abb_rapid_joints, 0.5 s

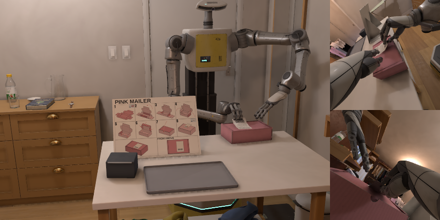R joints 7 7 -49 84 -93 -57 102, 584 -5 101, 86 -8 -50, 50 -4 87, 0, tips 17 44 134, 26 55 135, 6 57 135, -12 52 130. L joints 82 54 -119 84 -23 27 93, 620 178 105, -1 5 -100, -17 98 5, 40, tips 30 -104 102, 29 -155 105, 5 -166 110, -19 -156 105. Torso joints 804. Base. Camera 2279 -819 633, -94 22 -25, 23 97 -2
T_ROB_R: MoveAbsJ [7.4,6.8,-49.0,84.1,-92.8,-56.6,102.4], vmax, fine, tool0;
T_ROB_R: g_MoveTo 0.0;
T_ROB_R: Set_thumb [17.5,43.8,133.7];
T_ROB_R: Set_index [25.7,54.9,135.4];
T_ROB_R: Set_middle [6.1,56.7,134.9];
T_ROB_R: Set_ring [-11.6,52.3,130.3];
T_ROB_L: MoveAbsJ [81.7,54.3,-118.6,83.6,-23.5,27.1,92.9], vmax, fine, tool0;
T_ROB_L: g_MoveTo 39.8;
T_ROB_L: Set_thumb [30.3,-104.2,101.5];
T_ROB_L: Set_index [29.0,-155.0,104.5];
T_ROB_L: Set_middle [4.8,-165.6,110.3];
T_ROB_L: Set_ring [-19.1,-156.3,105.1];
Set_torso [804.3];
Set_base [0.0,0.0,0.0];

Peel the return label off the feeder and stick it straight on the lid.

T_ROB_R: MoveAbsJ [7.5,8.4,-49.3,85.0,-92.7,-55.3,103.4], vmax, fine, tool0;
T_ROB_R: Set_thumb [11.5,56.7,129.3];
T_ROB_R: Set_index [22.9,46.1,131.9];
T_ROB_R: Set_middle [5.8,51.9,132.9];
T_ROB_R: Set_ring [-11.6,52.6,130.2];
T_ROB_L: MoveAbsJ [81.9,44.7,-119.0,78.0,-21.8,24.7,96.4], vmax, fine, tool0;
T_ROB_L: g_MoveTo 39.9;
T_ROB_L: Set_thumb [30.4,-104.5,102.2];
T_ROB_L: Set_index [29.0,-154.9,104.6];
T_ROB_L: Set_middle [4.8,-164.9,110.9];
T_ROB_L: Set_ring [-19.3,-156.1,105.3];
Set_base [0.0,0.1,0.0];
